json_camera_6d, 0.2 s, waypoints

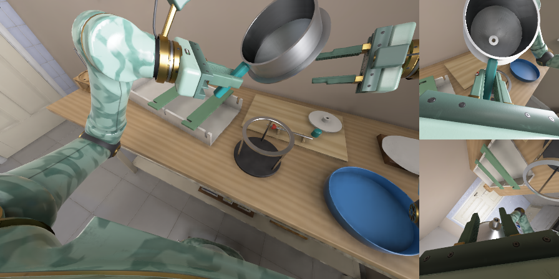R 257 -165 332, -83 -14 54, -3 98 22, 40. L 49 -128 298, 89 1 45, 26 81 -53, 18. Base. Camera 459, 0 -61 -79
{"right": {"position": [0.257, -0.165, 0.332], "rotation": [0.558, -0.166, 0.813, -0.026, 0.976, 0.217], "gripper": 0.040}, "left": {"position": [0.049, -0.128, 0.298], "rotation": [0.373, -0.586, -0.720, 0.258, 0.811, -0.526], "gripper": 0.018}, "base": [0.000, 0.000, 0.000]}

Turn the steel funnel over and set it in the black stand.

{"right": {"position": [0.290, -0.135, 0.380], "rotation": [0.658, 0.103, 0.746, -0.117, 0.993, -0.034], "gripper": 0.040}, "left": {"position": [0.061, -0.112, 0.297], "rotation": [0.590, -0.592, -0.550, 0.277, 0.788, -0.550], "gripper": 0.000}, "base": [0.000, 0.000, 0.000]}
